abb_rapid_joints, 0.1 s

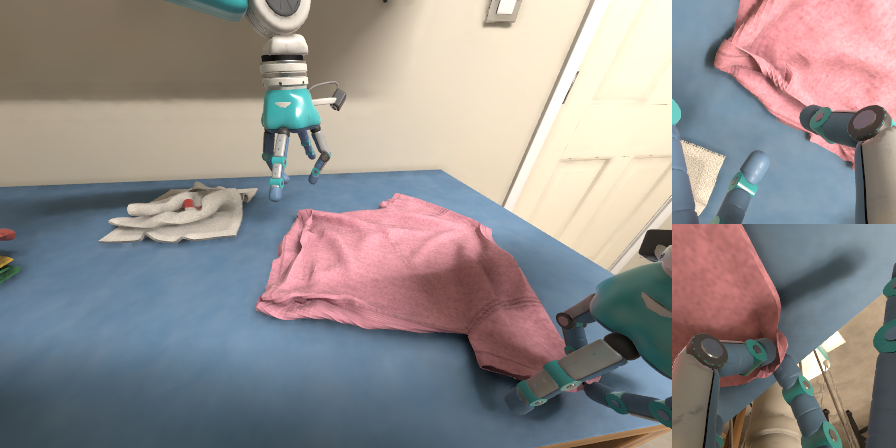R joints 81 60 -106 140 64 -65 -87, 266 -218 30, 1 0 -100, -99 -14 0, 0, tips 0 -15 121, 83 0 119, 0 -2 122, -76 0 122. L joints 91 33 -85 77 -84 76 -35, 521 85 126, 3 -4 -100, -11 -99 3, 33, tips 0 23 123, 92 0 112, 0 -23 123, -96 0 108. Torso joints 439. Base. Head 3 32. Camera 165 5 254, 85 4 -52, 5 -100 0
T_ROB_R: MoveAbsJ [80.9,59.8,-105.5,140.0,63.8,-65.2,-86.5], vmax, fine, tool0;
T_ROB_R: g_MoveTo 0.0;
T_ROB_R: Set_thumb [0.0,-15.4,121.1];
T_ROB_R: Set_index [83.1,0.0,118.8];
T_ROB_R: Set_middle [0.0,-2.0,121.6];
T_ROB_R: Set_ring [-75.5,0.0,121.9];
T_ROB_L: MoveAbsJ [90.7,32.8,-85.2,77.4,-84.1,76.4,-34.6], vmax, fine, tool0;
T_ROB_L: g_MoveTo 32.7;
T_ROB_L: Set_thumb [0.0,22.8,123.2];
T_ROB_L: Set_index [92.3,0.0,112.0];
T_ROB_L: Set_middle [0.0,-23.4,123.3];
T_ROB_L: Set_ring [-96.4,0.0,108.2];
Set_torso [438.8];
Set_base [0.0,0.0,0.0];
Set_head [2.8,31.6];

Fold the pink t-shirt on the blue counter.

T_ROB_R: MoveAbsJ [81.0,59.6,-105.5,140.2,63.8,-65.3,-86.5], vmax, fine, tool0;
T_ROB_R: Set_thumb [0.0,7.0,106.4];
T_ROB_R: Set_index [85.2,0.0,117.1];
T_ROB_R: Set_middle [0.0,-32.5,89.7];
T_ROB_R: Set_ring [-75.6,0.0,121.7];
T_ROB_L: MoveAbsJ [90.6,34.5,-85.1,80.6,-84.4,76.3,-35.9], vmax, fine, tool0;
T_ROB_L: g_MoveTo 24.1;
T_ROB_L: Set_thumb [0.0,17.8,123.1];
T_ROB_L: Set_index [95.9,0.0,108.5];
T_ROB_L: Set_middle [0.0,-18.3,123.3];
T_ROB_L: Set_ring [-96.7,0.0,108.0];
Set_base [-1.6,-0.5,0.4];
Set_head [2.7,31.6];
